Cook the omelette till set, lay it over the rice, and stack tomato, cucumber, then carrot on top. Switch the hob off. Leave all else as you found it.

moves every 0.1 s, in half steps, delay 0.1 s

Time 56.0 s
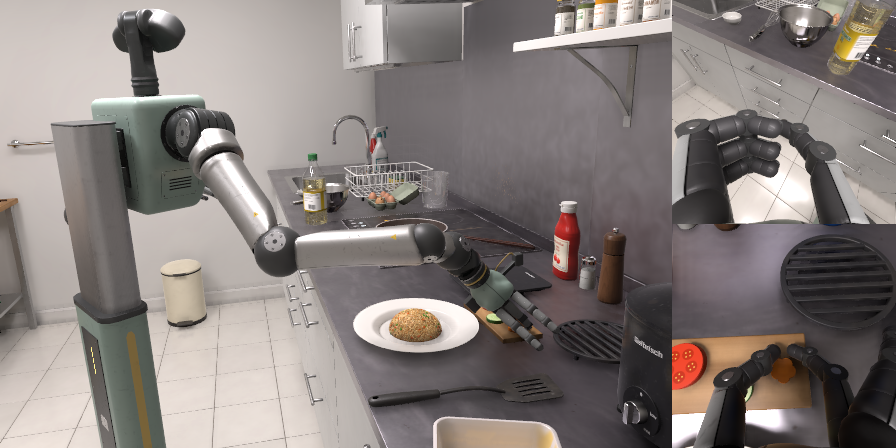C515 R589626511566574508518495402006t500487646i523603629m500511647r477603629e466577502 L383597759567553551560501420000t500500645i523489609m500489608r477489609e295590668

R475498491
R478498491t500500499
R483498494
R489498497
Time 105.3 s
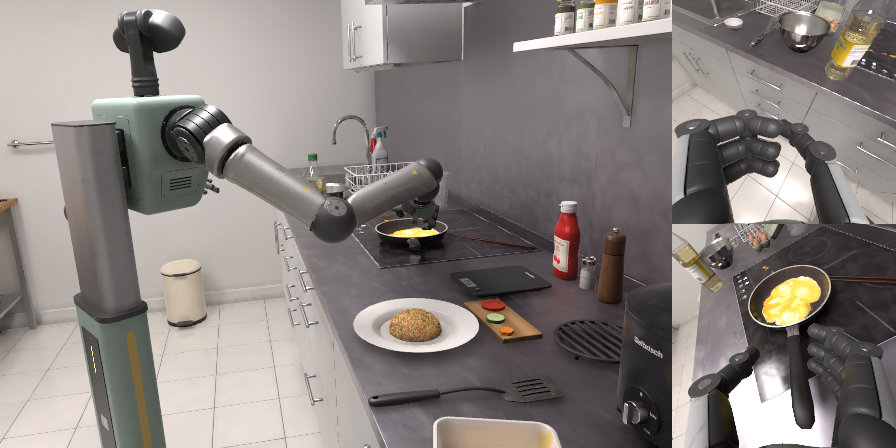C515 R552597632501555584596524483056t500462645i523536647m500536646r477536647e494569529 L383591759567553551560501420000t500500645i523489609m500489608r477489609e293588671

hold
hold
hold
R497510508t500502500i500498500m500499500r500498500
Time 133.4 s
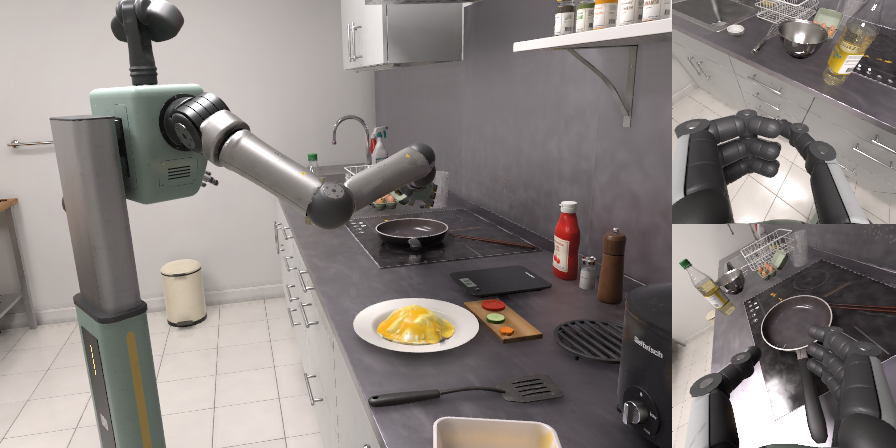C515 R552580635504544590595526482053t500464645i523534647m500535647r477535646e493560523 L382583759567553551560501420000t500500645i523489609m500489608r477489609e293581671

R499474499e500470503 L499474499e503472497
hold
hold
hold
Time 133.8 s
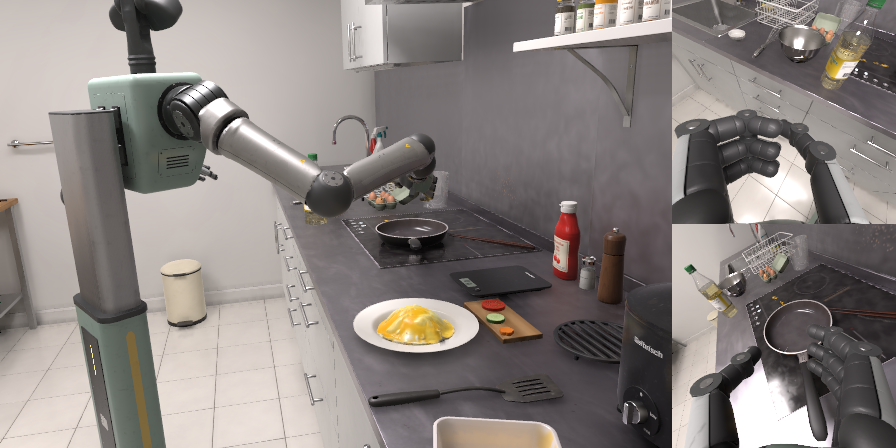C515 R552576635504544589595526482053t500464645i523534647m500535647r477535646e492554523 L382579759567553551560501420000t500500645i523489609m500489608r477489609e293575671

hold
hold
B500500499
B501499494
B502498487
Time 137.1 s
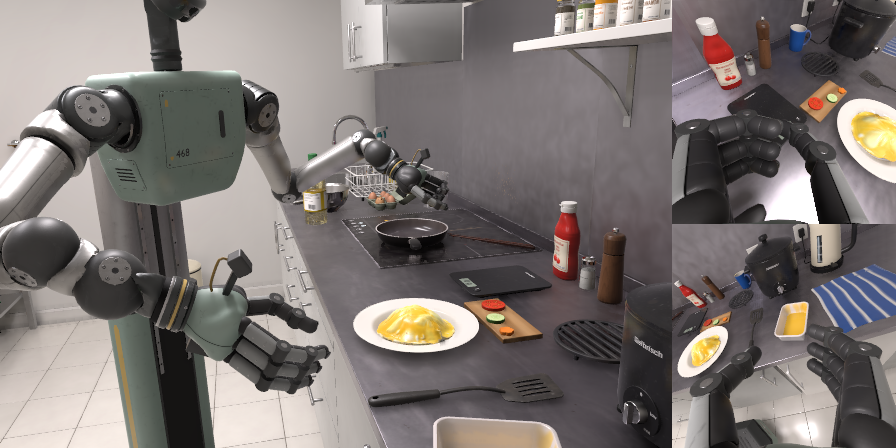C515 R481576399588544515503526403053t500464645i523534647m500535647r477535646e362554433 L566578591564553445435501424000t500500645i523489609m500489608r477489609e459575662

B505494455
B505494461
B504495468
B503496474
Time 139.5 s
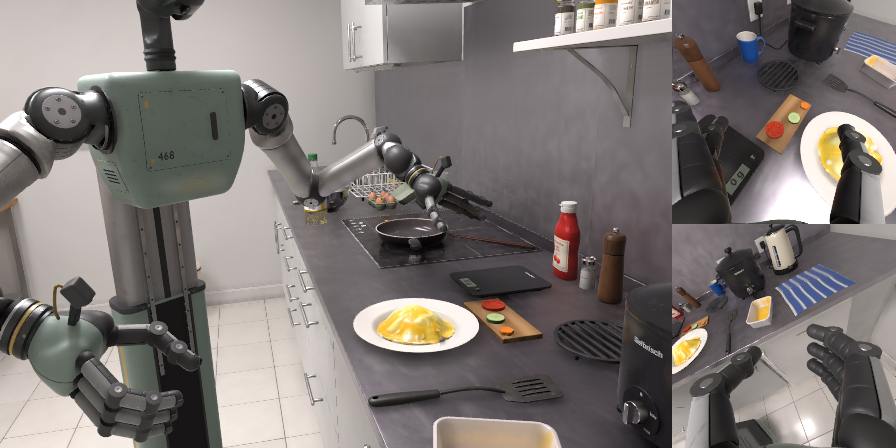C515 R450576382590544498486526405053t500464645i523534647m500535647r477535646e337554437 L569579555553554435422501438126t500573645i523399631m500429647r477399631e478575642

L511530509515510507500t500490500m500510500
L515536510520512509500t500491499m500510499
L515544510524516511500t500492499m500511499
L518546510525516512500t500493500m500511500
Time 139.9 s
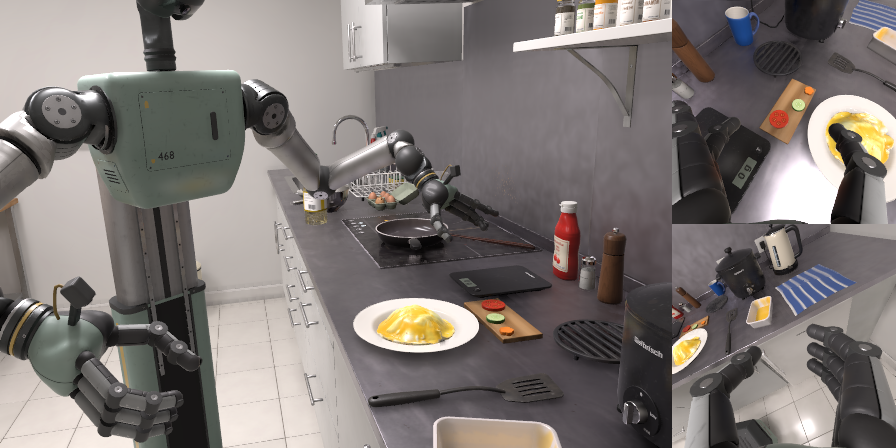C515 R450576382590544498485526405053t500464645i523534647m500535647r477535646e337554437 L572587557544565439417504444101t500562645i523399631m500443647r477399631e486569644

L519548512527516513500t500493500m500510500e571440505
L518548510527516513500t500493500m500511500e573424508
L518548510527516513500t500492500m500511500e571422502
L515542510524516511500t500491500m500512500e564434489
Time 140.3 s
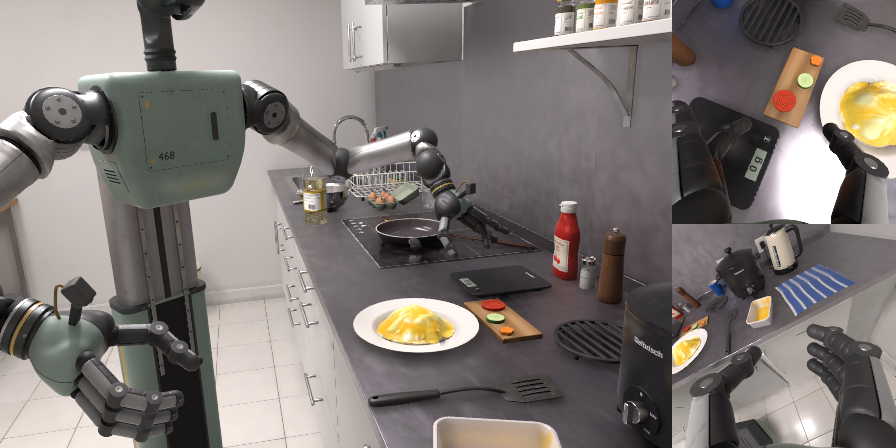C515 R450576382590544498485526405053t500464645i523534647m500535647r477535646e337554437 L576598559530580449410505456081t500554645i523399631m500456646r477399631e500557645

L514534509520512509500t500491500m500512500
L510528507517510506500t500491500m500512500
L506518506513508505500t500491500m500512500
L501510504t500491500m500512500
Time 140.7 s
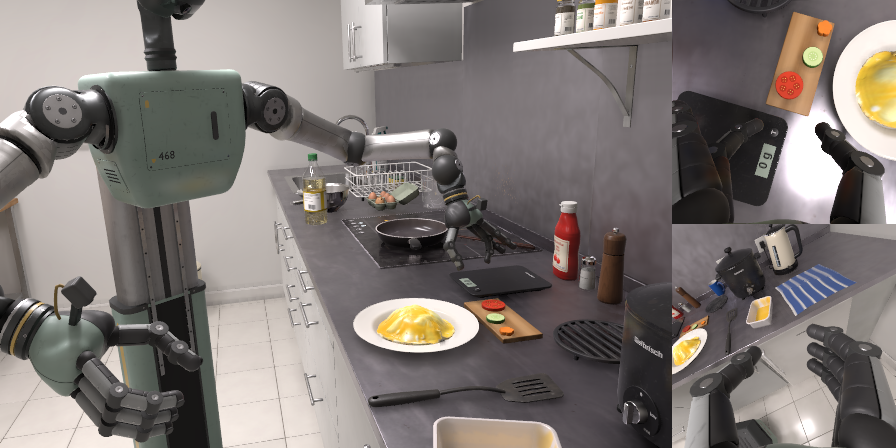C515 R450576382590544498485526405053t500464645i523534647m500535647r477535646e336554438 L579606561520589459406505465054t500544645i523399631m500472647r477399631e513545642

Lt500491500m500505500
L497500503500500500500t500490500m500504500
Lt500489500m500502500
Lt500488499
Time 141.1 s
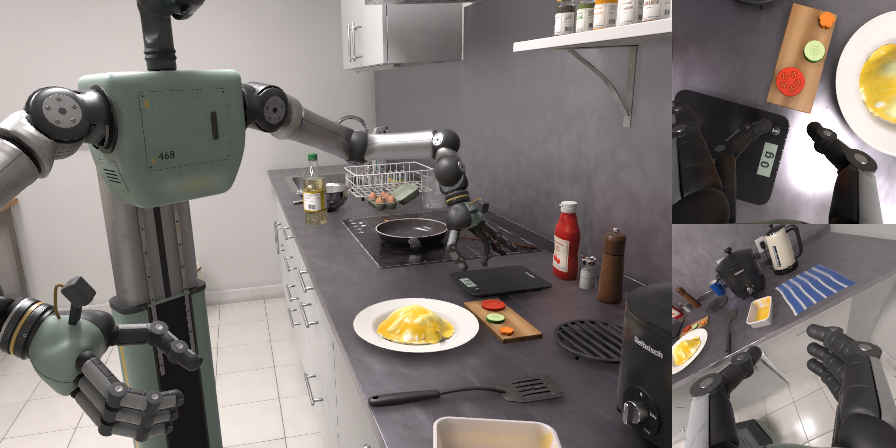C515 R450576382590544498486526404053t500464645i523534647m500535647r477535646e336554438 L580607561519590460406505465039t500535645i523399631m500478647r477399631e513545641

Lt500497500m500502500
Lt500494498i500500499m500511497r500499499
L497498500t500499500i500499499m500501500
L499506493503500500500t500496500i500498498m500498501r500498498
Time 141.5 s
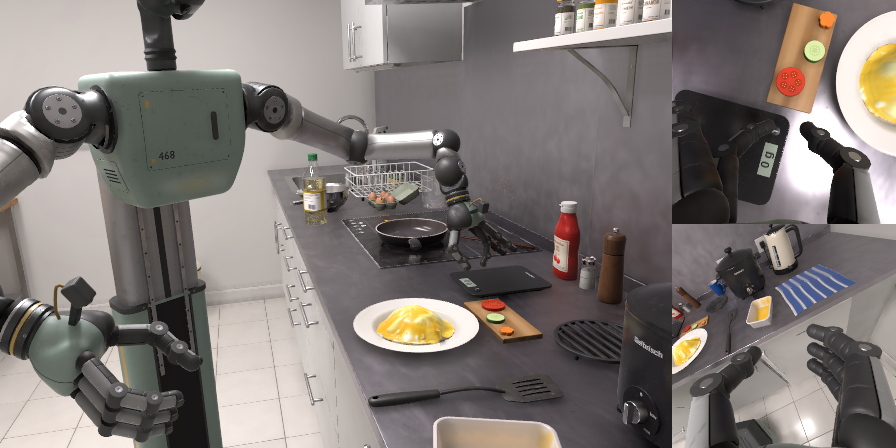C515 R450576382590544498486526405053t500464645i523534647m500535647r477535646e336554438 L580607561519590460406505465024t500526644i523401632m500485645r477400631e513545641

L502516482506500503500t500496500
L504528469508500503500t500498500m500501500
L507540458510500505500t500499500i500496496m500498500r500497497
L507546458511500503500t500498500m500499500
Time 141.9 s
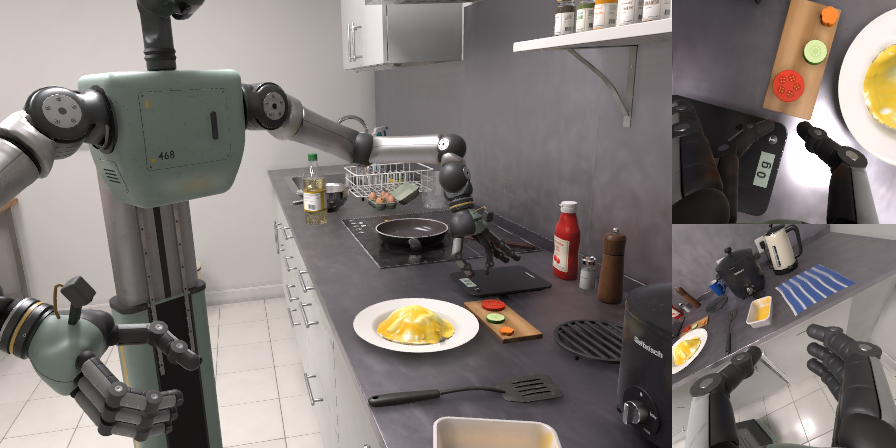C515 R450576382590545498485526405053t500464645i523534647m500535647r477535646e337554438 L581613555517592465406504465025t500524645i523401632m500481647r477400631e518547633

L504544466508500503500
L501536480506500503500r500496497
L499528493503500500500
L497516500r500498498
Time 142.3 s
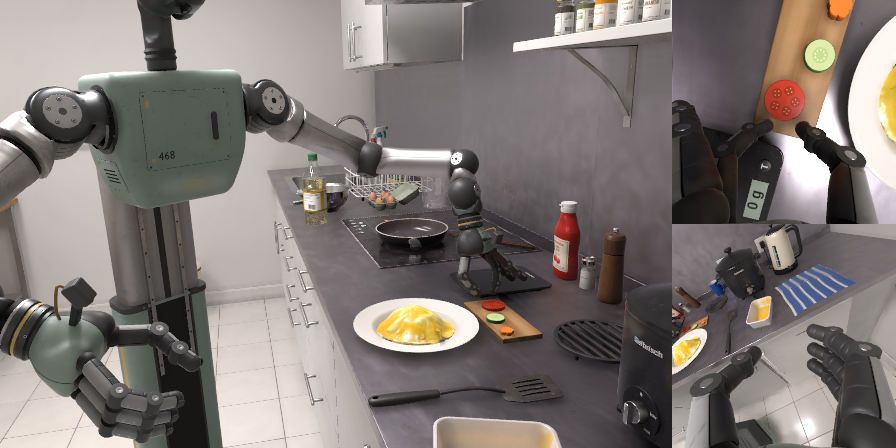C515 R450576381590544498486526405053t500464645i523534647m500535647r477535646e336554438 L582622550515594470406504466024t500522645i523401632m500480647r477398630e520552624

hold
hold
hold
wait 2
L499500501
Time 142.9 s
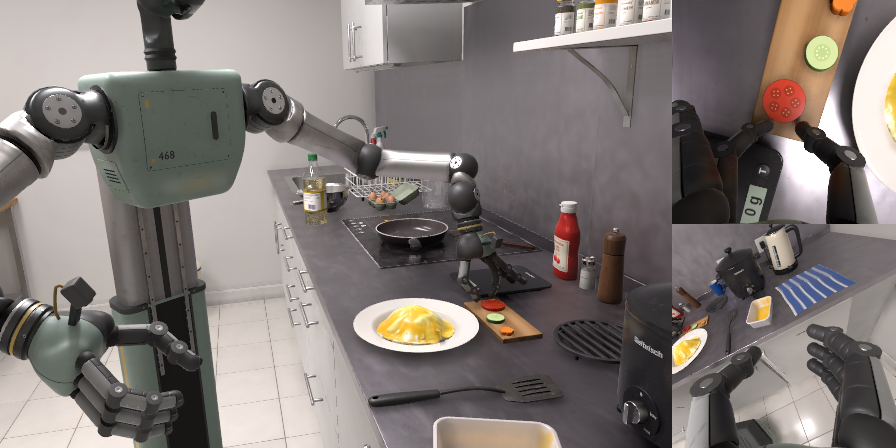C515 R450576381590544498486526405053t500464645i523534647m500535647r477535646e336554438 L582623550515594470406504465024t500522645i523401632m500480647r477397629e520553625

L499504501
L497504500
L497504500
L499504501
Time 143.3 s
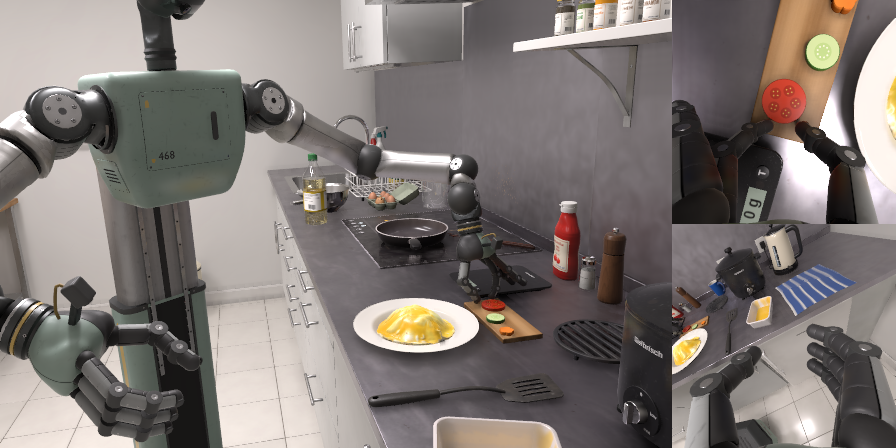C515 R450576382590544498486526405053t500464645i523534647m500535647r477535646e336554438 L582623550515594470406504465024t500522645i523401632m500480647r477397629e520553624

L499504501
L499498501
hold
hold
hold
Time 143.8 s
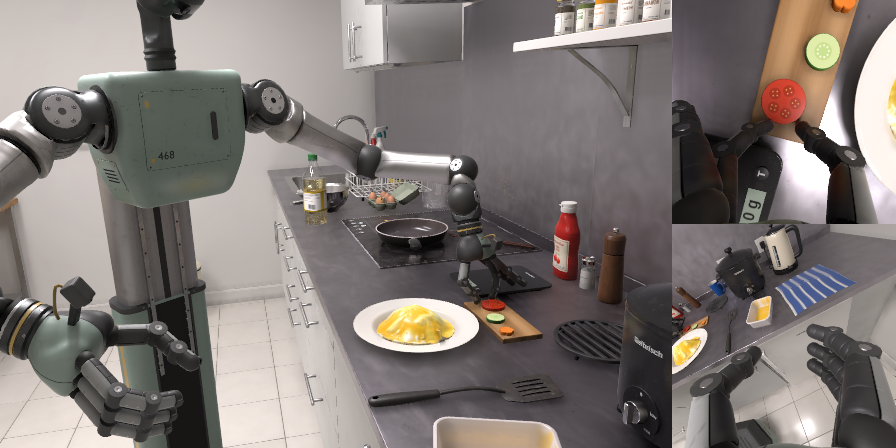C515 R450576382590544498486526405053t500464645i523534647m500535647r477535646e336554438 L582624550515594470406504465024t500522645i523401632m500480647r477397629e520553624

hold
hold
L503498497
L506496492
L510496482
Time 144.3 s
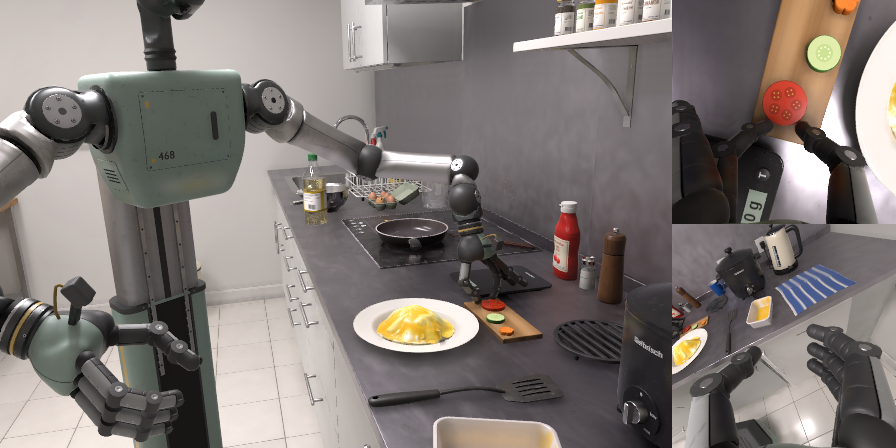C515 R450576382590544498486526405053t500464645i523534647m500535647r477535646e336554438 L583624549516594470406504465024t500522645i523401632m500480647r477397629e520553623

L513498476
L518498469
L519498465
L519498462
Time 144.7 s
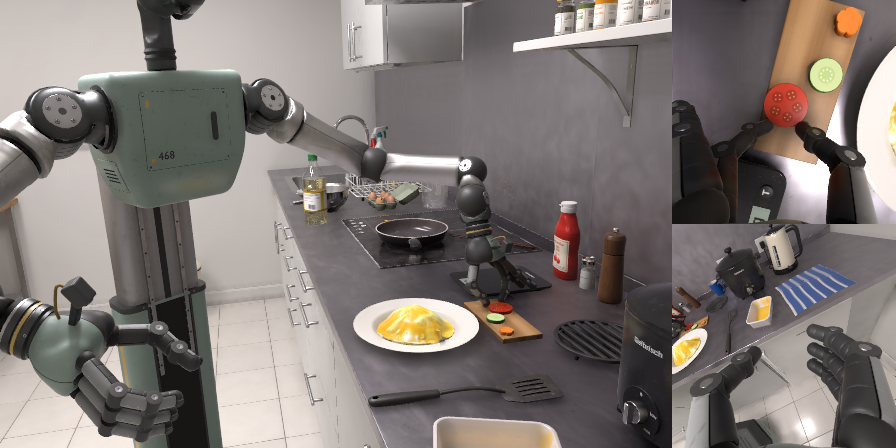C515 R450576382590544498485526405053t500464645i523534647m500535647r477535646e336554438 L587624543515594470406504465024t500522645i523401632m500480647r477397629e523555615

L518498464
L515498461
L512498458
L508498459
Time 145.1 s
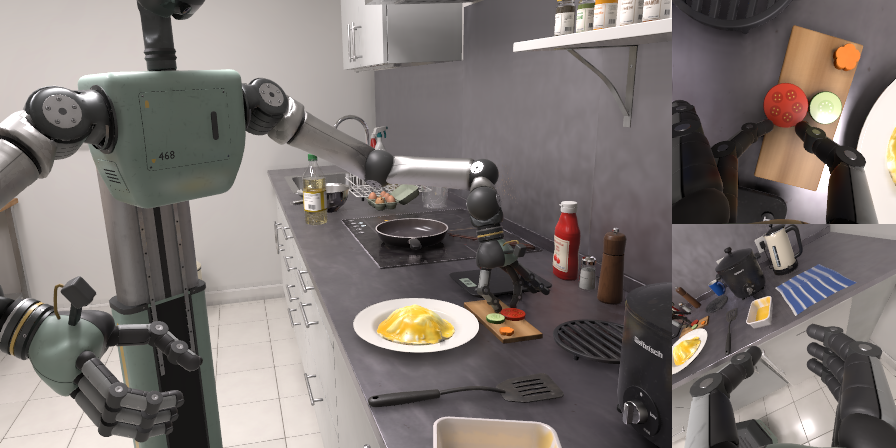C515 R450576382590544498485526405053t500464645i523534647m500535647r477535646e336554438 L591624534515594470406504465024t500522645i523401632m500480647r477397629e526555605

L505498459
L504498458
L504498458
L503498459
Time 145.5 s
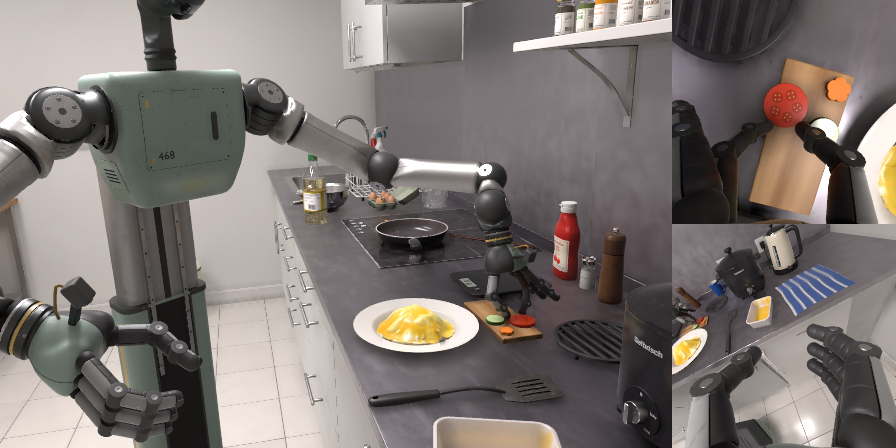C515 R450576382590544498485526405053t500464645i523534647m500535647r477535646e336554438 L593624526515594469406504465024t500522645i523401632m500480647r477397629e527555598

L502498462
L502498468
L502498473
L500498483
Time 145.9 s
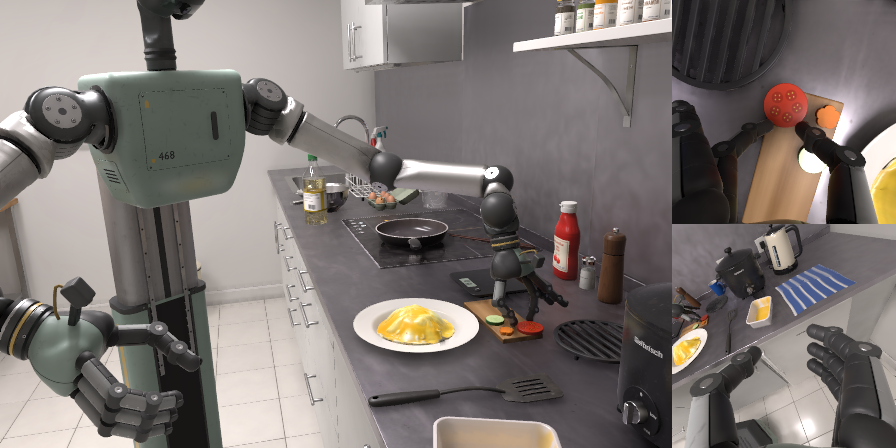C515 R450576381590544498485526405053t500464645i523534647m500535647r477535646e336554438 L594624518515594469406504465024t500522645i523401632m500480647r477397629e528554590

L497498489
L497498494
hold
hold
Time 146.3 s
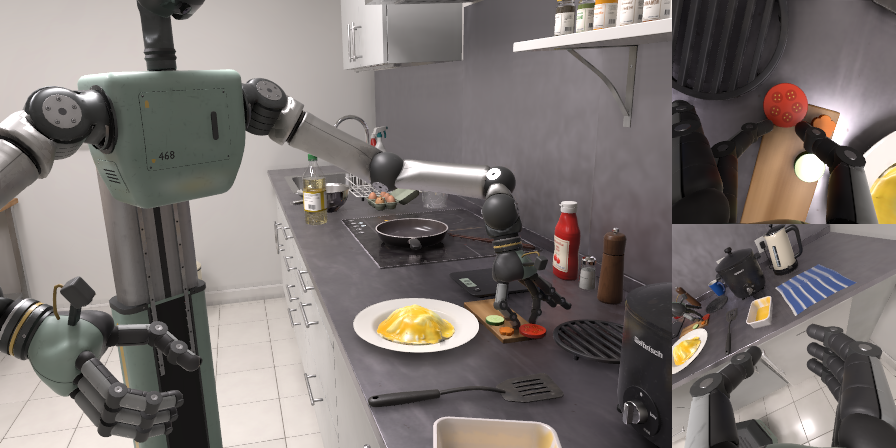C515 R450576381590544498486526405053t500464645i523534647m500535647r477535646e336554438 L594624515516594470406504465024t500522645i523401632m500480647r477397629e528554587

L498490504499500499500t500504500m500496500
L498484504497498497500t500507500m500492500
L499486501494494497500t500510500m500490500
L499496499492490494500t500511500m500489500
L499498496487484493500t500512500m500489500
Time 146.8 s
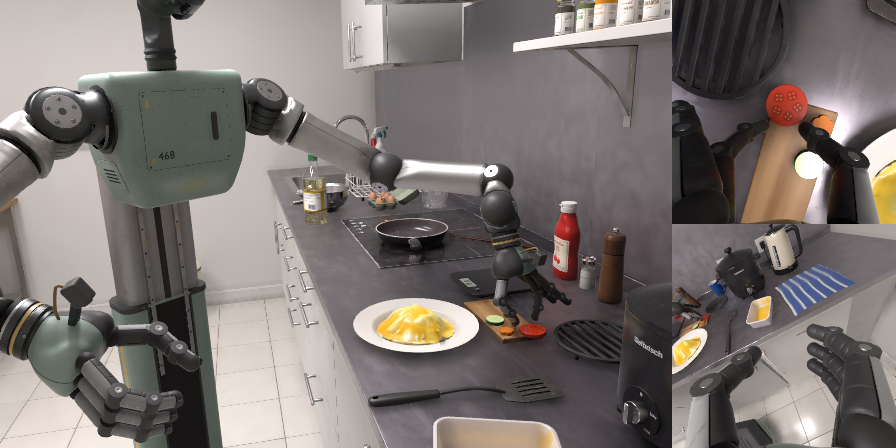C515 R450576381590544498486526405053t500464645i523534647m500535647r477535646e336554438 L594621516518593468407505463036t500528645i523401632m500473647r477397629e528555590

L499498493486482491500
L500498492485480490500
L502500490483476488500
L500500489482474487500
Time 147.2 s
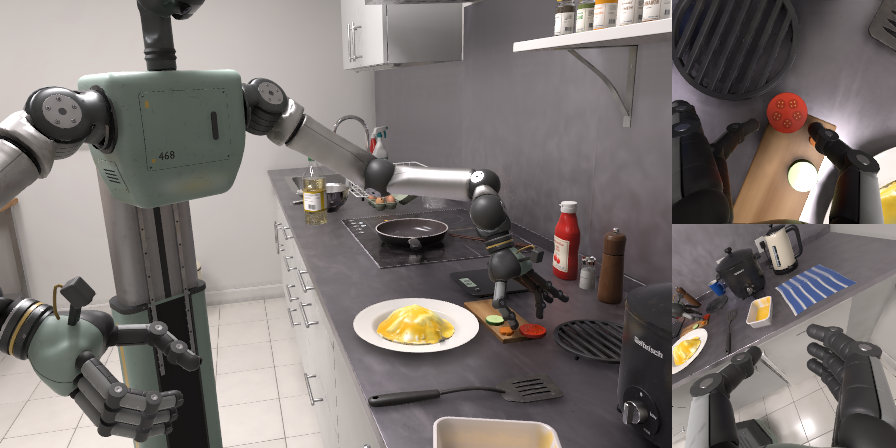C515 R450576381590544499486526405053t500464645i523534647m500535647r477535646e336554438 L594621513528588462413507451057t500538645i523401632m500463647r477397629e524560597

L500500489481476488500
L499500490482480490500
L499498493486482491500
L500498494489484491500
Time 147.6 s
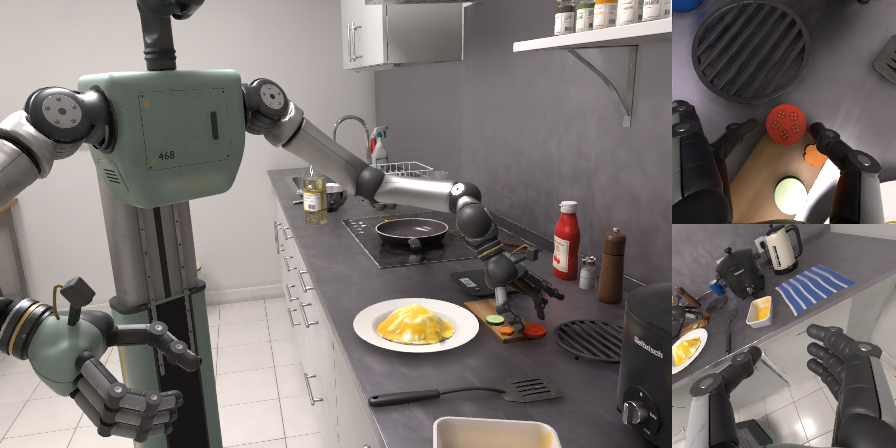C515 R450576381590544499486526405053t500464645i523534647m500535647r477535646e336554438 L595621510542580457423506436059t500539645i523401632m500463647r477397629e518566603

L500500494490488493500
L499504496493492496500
L500508500497494497500
L499512501499498499500
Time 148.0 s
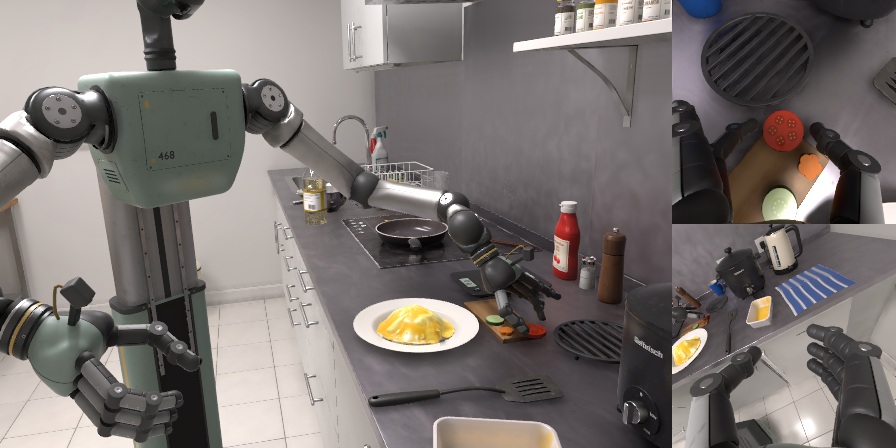C515 R450576381590544499486526405053t500464645i523534647m500535647r477535646e336554438 L595622509550575456430505429059t500539645i523401632m500463647r477397629e515569605

L499514501499500499500
L499514501
L499512501
hold
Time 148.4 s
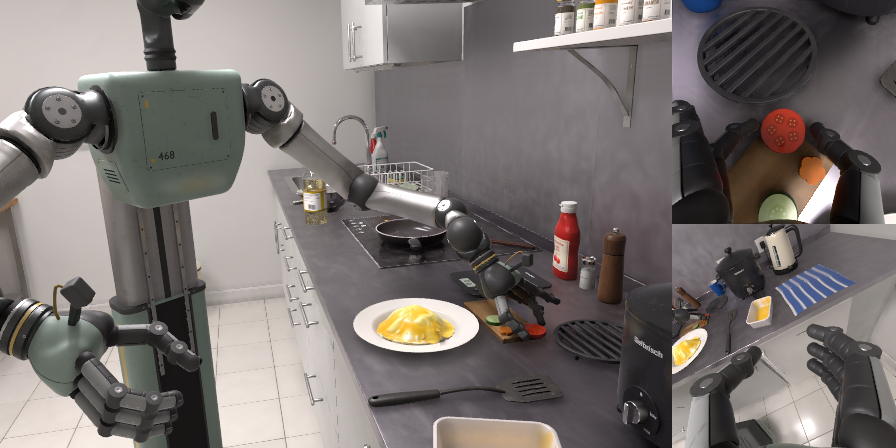C515 R450576381590544498486526405053t500464645i523534647m500535647r477535646e336554438 L595625509551574456431505428059t500539645i523401632m500463647r477397629e514570605

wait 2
Lt500497500i500497497m500504500
Lt500495500m500505500
Lm500505500
Lt500495500m500505500
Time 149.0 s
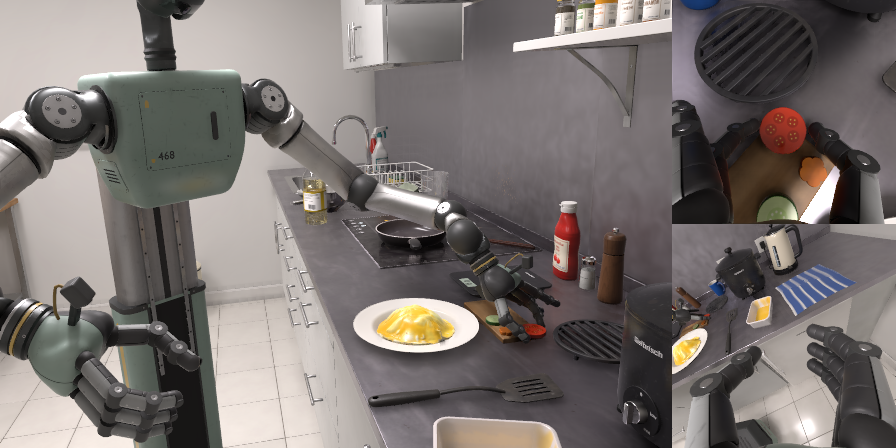C515 R450576381590544498486526405053t500464645i523534647m500535647r477535646e336554438 L595626509551574456431505428054t500537645i523401632m500465647r477397629e514570605

Lt500495500m500505500
Lm500505500
Lt500495500
Lt500498500i500497497m500504499r500502502
Li500498498m500505499r500504503
Li500499499r500504503
Lt500497499r500503503
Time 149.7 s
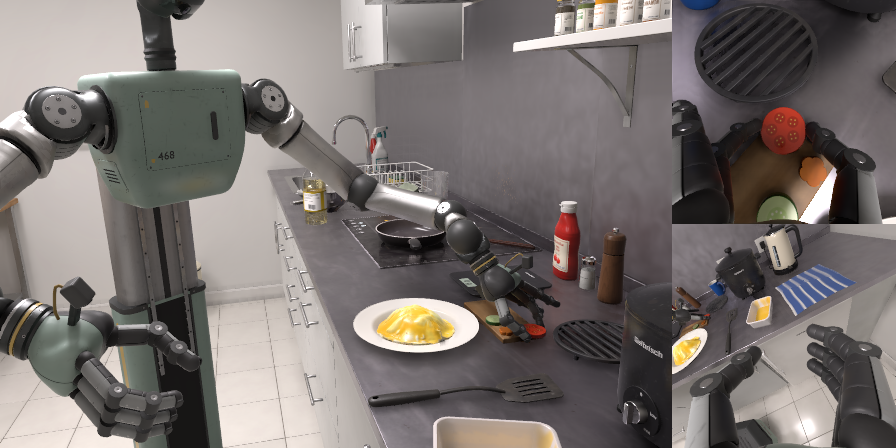C515 R450576381590544498486526405053t500464645i523534647m500535647r477535646e336554438 L595626509551574456431505428049t500534645i523403634m500468647r477401632e514570605

Lr500503502
Li500498498
L497496503
L497488503
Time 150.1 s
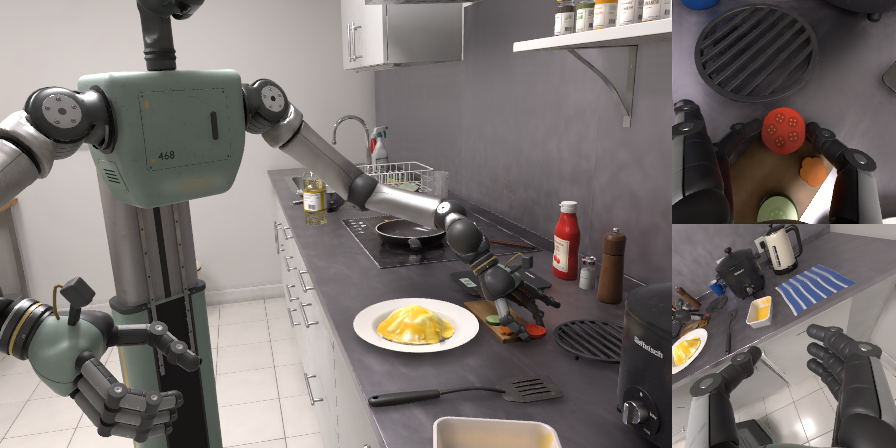C515 R450576381590544498486526405053t500464645i523534647m500535647r477535646e336554438 L595625509551574456431505428048t500534645i523405635m500468647r477404634e514570605

L497480503e508492500
L494474503t500498500
L489466505
L477458508
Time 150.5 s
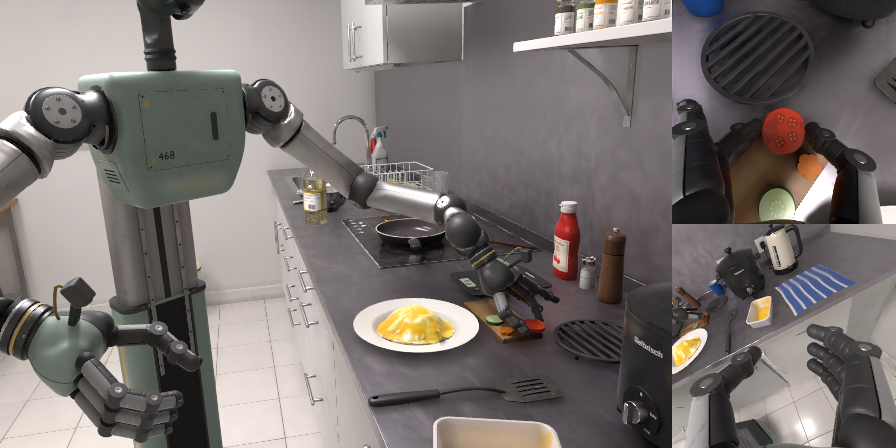C515 R450576381590544499486526405053t500464645i523534647m500535647r477535646e336554438 L594621509551574456431505428048t500534645i523405636m500468647r477404634e515569606

L463456513r500500501e484512512
L447454514e464530509
L432462518e448546506
L420474523r500499499e431558502
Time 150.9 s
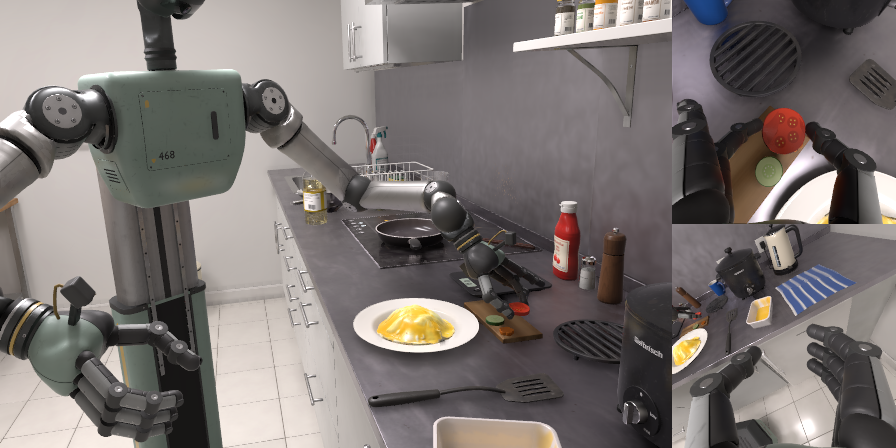C515 R450576381590544498486526404053t500464645i523534647m500535647r477535646e336554438 L583611512551574456431505428048t500534645i523405636m500468647r477403635e508575610

L412486526r500498498e417564496
L409488526500500503500e404564486
L410490527e407552489
L409492526e421536504
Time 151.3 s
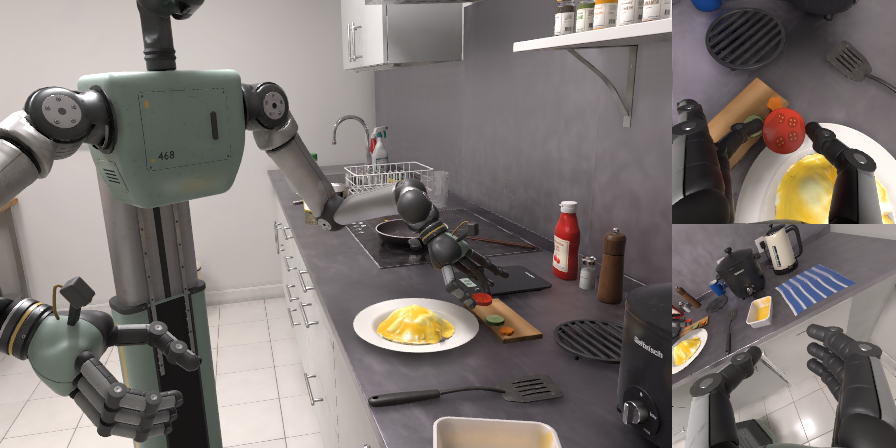C515 R450576381590544498486526405053t500464645i523534647m500535647r477535646e336554438 L567609516551574455431504428048t500534645i523405636m500468647r477405636e493585610

L409494526e418534503
L412498526e419526511
L416502525
L424502522
